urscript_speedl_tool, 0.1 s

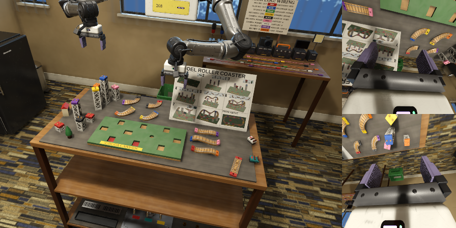R -372 432 1168, 0 100 0, -98 0 18, 94. L 46 517 968, 0 100 0, -98 0 18, 94. Base. Camera 782, 4 58 81, 100 -6 0

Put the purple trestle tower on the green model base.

speedl(in_tool([0.000, 0.000, 0.000, 0.00, 0.00, 0.00]), a=5) # right
rq_move(0) # right
speedl(in_tool([0.000, 0.000, 0.000, 0.00, 0.00, 0.00]), a=5) # left
rq_move(0) # left
set_base([0.000, -0.213, 0.00])
